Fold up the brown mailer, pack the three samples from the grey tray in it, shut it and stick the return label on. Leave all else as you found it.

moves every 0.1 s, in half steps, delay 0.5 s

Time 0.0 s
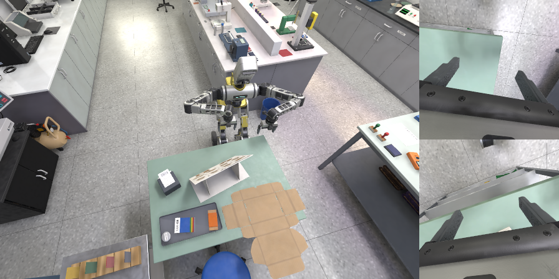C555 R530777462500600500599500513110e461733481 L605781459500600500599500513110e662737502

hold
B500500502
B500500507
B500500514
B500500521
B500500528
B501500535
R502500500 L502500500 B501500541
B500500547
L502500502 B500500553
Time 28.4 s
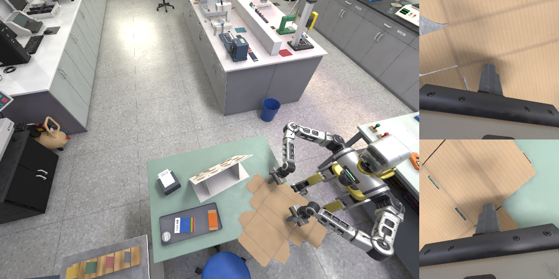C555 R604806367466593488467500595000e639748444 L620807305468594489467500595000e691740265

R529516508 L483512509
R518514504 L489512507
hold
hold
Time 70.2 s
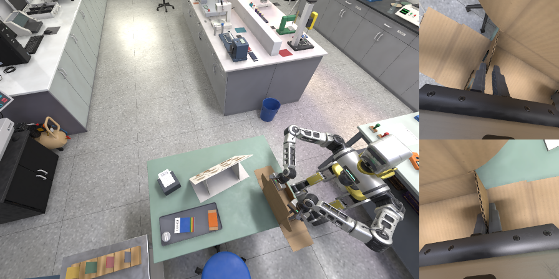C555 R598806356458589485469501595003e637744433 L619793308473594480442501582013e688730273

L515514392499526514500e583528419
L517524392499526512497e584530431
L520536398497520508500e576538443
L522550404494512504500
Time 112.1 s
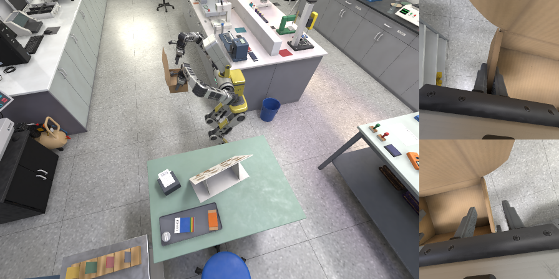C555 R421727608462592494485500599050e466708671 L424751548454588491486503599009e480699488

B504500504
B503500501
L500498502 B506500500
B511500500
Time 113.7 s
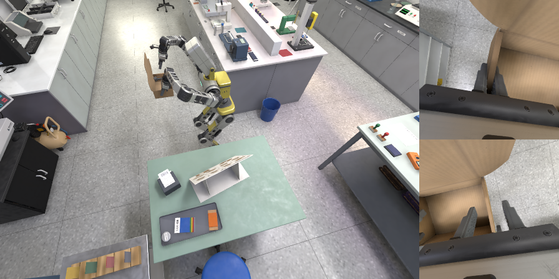C555 R387727592462592491478500598050e428708658 L394751532455588488479503598009e454699476

B568500504
B570500504
B572500504
B573500504
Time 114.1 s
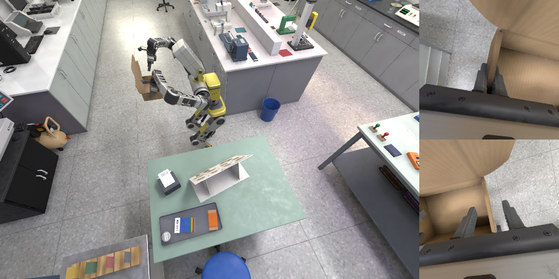C555 R361727583462592491477500597050e398708649 L369751523455588487478503597009e426699467

B574500505
B575501505
B576501505
B575500504
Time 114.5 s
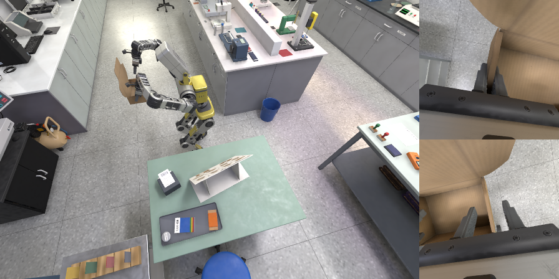C555 R336727575463592491476500597050e375708642 L345751515455588487477503597009e406699460

B574500504
B573500504
B573500505
B571500505
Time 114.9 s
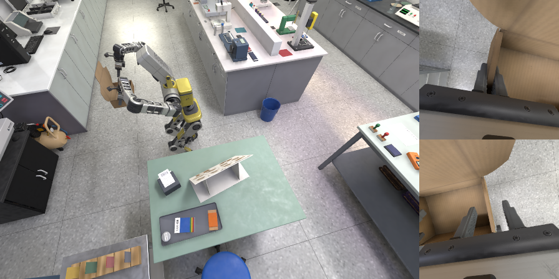C555 R305727564463592490475500597050e344708631 L315751504455588486475503597009e377699451

B568501504
B565501503
B562500504
B559500504
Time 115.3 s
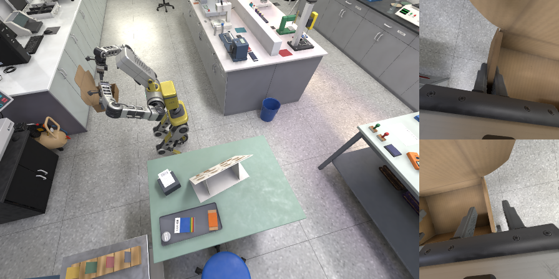C555 R274727553463592490473500596050e312708621 L285751493455588485474503597009e347699440

B556500503
B552500503
B548500503
B543500503
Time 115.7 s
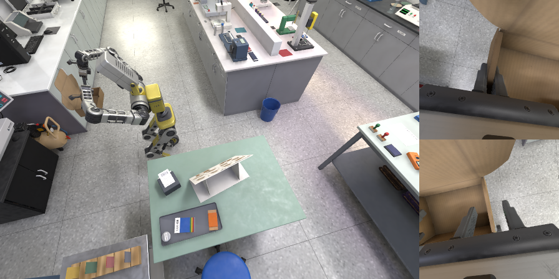C555 R243727540463592489472500596050e276708608 L254751481456588485473503596009e314699428

B538500502
B533500502
B528500502
B523500501
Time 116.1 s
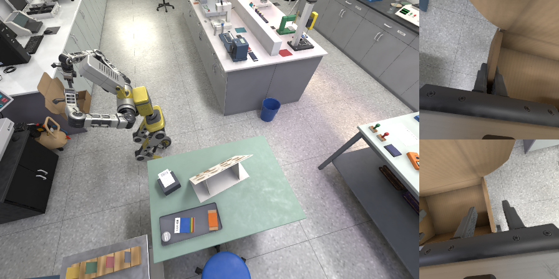C555 R223727532463592489471500596050e259708601 L234751473456588484472503596009e298699422

B517500501
B512500501
B506500500
hold
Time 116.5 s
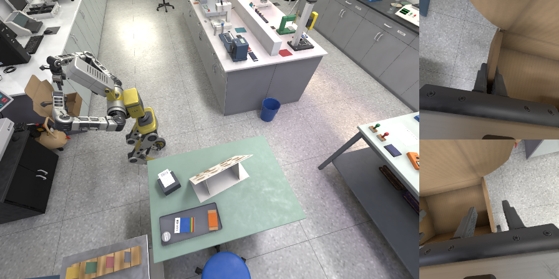C555 R207727526463592489470500596050e243708595 L219751467456588484471503596009e283699416

hold
hold
hold
hold
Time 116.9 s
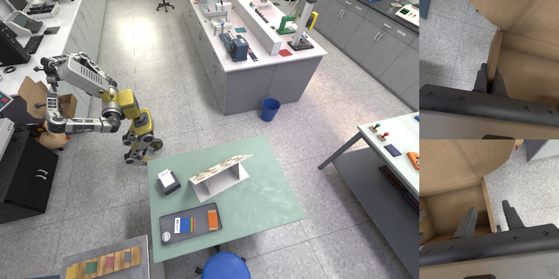C555 R199727523463592488470500595050e235708592 L212751464456588484471503596009e276699413

B502500503
B506500509
B511500517
B515500524
L500500498 B519501530
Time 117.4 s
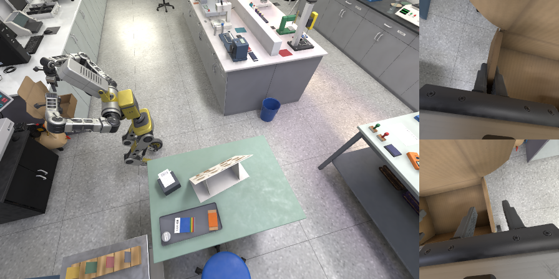C555 R199727523463592488470500595050e235708592 L211751464456588484471503596009e276699413

R500500498 B524501536
B528501542
B531501548
B534502554
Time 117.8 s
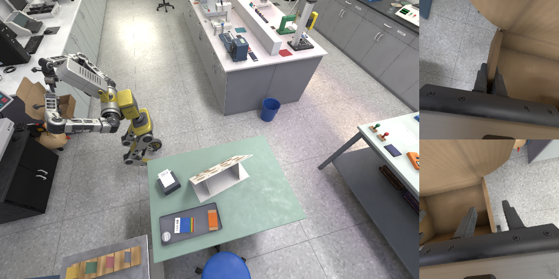C555 R196727519463592487468500595050e230708589 L210751460456588483469503595009e276699411

R500500498 B538502560
L500500498 B541502564
B544503568
B547503572
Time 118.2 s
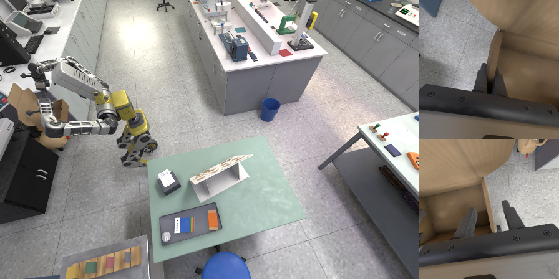C555 R186727502465592484458500591050e213708576 L206751445458588478459503591009e277699403

B549503576
B551504579
L502500500 B552504582
B553504584
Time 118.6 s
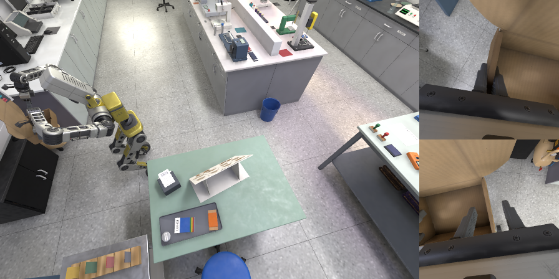C555 R174727473468592478443500582050e187708549 L204751420463588471444503583009e281699391

B554504585
R502500500 B555505585
B555505585
B555504585
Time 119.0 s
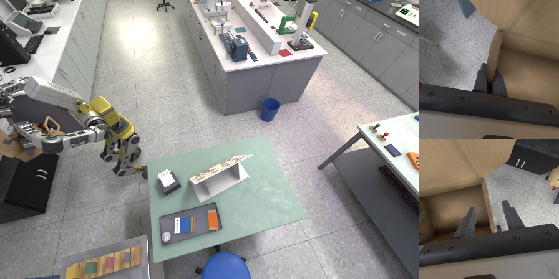C555 R166727432474592471426500567050e162708510 L207751388470588464427503568009e288699376

B554504585
B553504584
B552504582
B550504579
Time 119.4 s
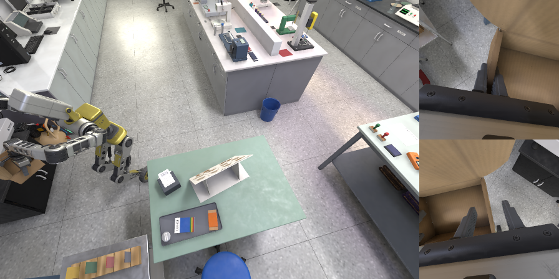C555 R170727380483592465410500544050e143708447 L221751349481588457411503545009e305699359

B549503575
B546503572
B544503568
B541503564
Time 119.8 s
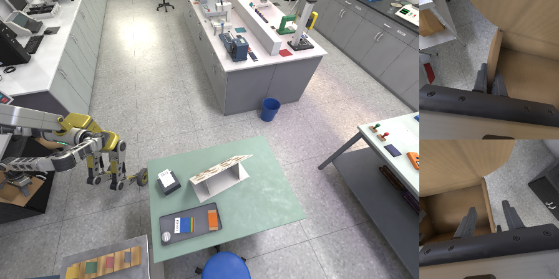C555 R182727341491592463403500523050e141708407 L240751322491588454403503524009e316699352

B538502559
L498498500 B534501554
R498498502 B530501548
B527501542
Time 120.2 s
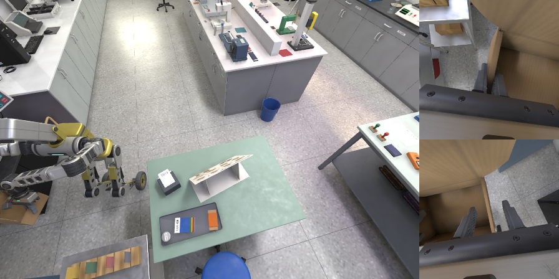C555 R207727302501592462400500498050e152708350 L267751298503588453400503499009e336699345

B523501536
B519500529
L498500500 B515500523
B510500516
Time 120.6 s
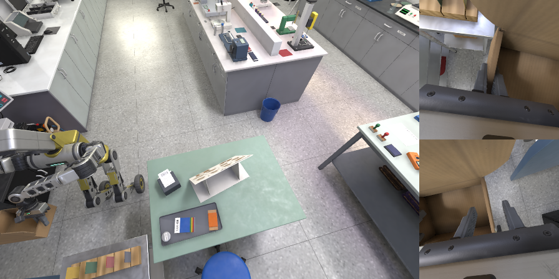C555 R227727281507592462402500482050e162708325 L287751286510588454401503483009e345699344

R498500500 L498500500 B506500509
hold
hold
hold
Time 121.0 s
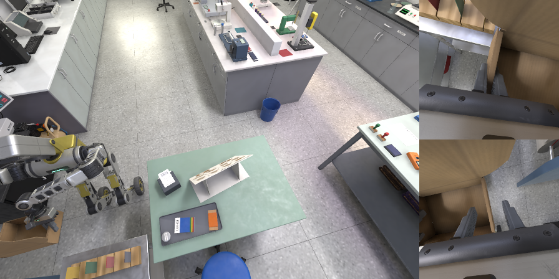C555 R242727268511592463404500471050e173708305 L302751280515588456404503472009e353699344

hold
hold
B501500502
B506500510
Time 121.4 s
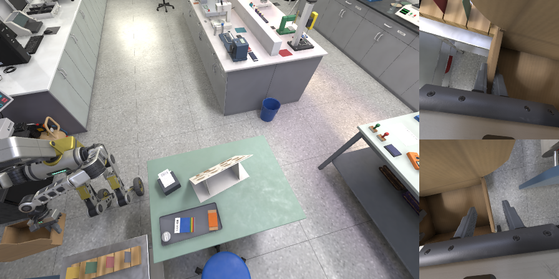C555 R247727265512592463405500468050e177708299 L306751279517588456405503469009e355699344

B515500522
B524501536
R504502498 L504502498 B532501549
R504500500 B538502559
B543503567
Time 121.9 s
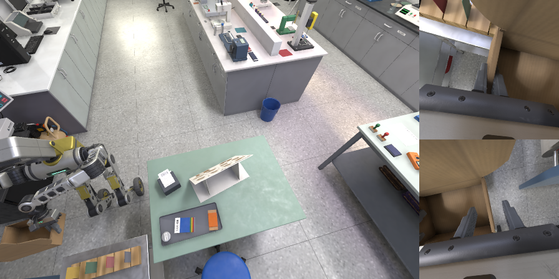C555 R247727265512592463405500468050e177708299 L306751279517588456405503469009e355699344

B547503572
R502500500 L502500502 B549503576
B549503576
B548504575
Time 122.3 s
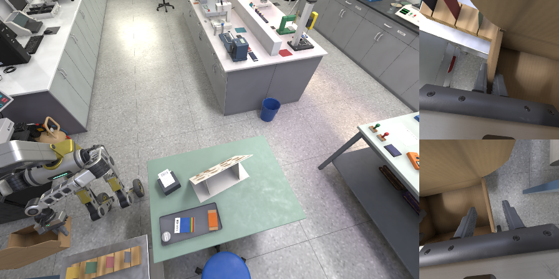C555 R262727256516592465409500459050e189708283 L319751275521588458408503460009e363699345

B545504570
B540503564
L498498500 B535502555
B528501544
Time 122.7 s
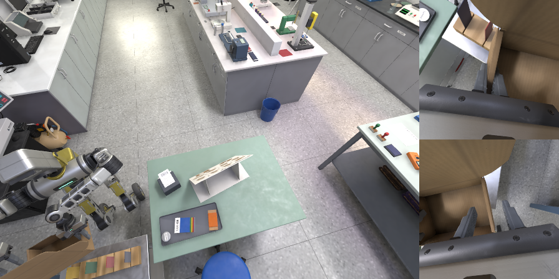C555 R298727241523592469419500441050e222708252 L350751272529588464419503442009e378699349

B520500531
B511500518
R496498500 L496498498 B504500508
R496500500 B501500506
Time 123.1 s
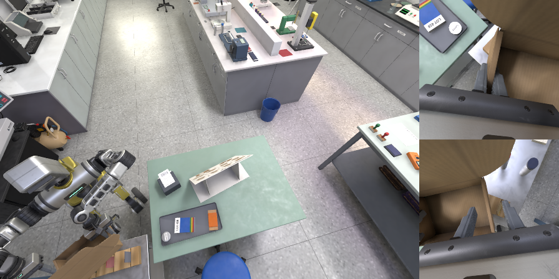C555 R337727234529592475434500425050e259708229 L381751276536588471433503426009e391699357

B501500512
B502500521
B502500529
B503500536
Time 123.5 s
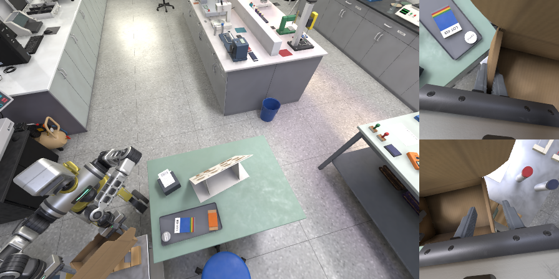C555 R356727234531592477441500419050e279708221 L395751279539588474441503420009e397699362

B504500543
R502500500 L500500502 B504500550
B504500557
R500498502 L500498502 B505500562
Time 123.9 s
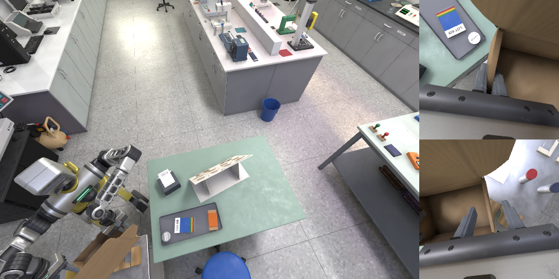C555 R359727236532592479444500417050e283708220 L397751282540588476444503417009e397699365

B506500567
B506501571
B506501575
R500500502 B506501579
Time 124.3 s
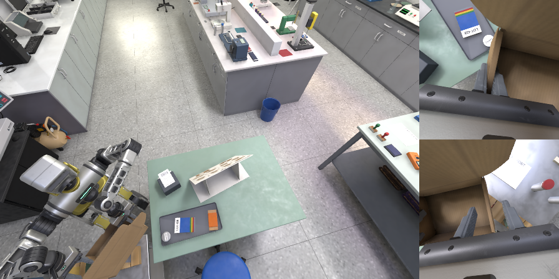C555 R373727243534592483455500411050e299708218 L405751294543588481454503411009e394699376

L500500500 B506500582
B506500583
B507500584
B507501585
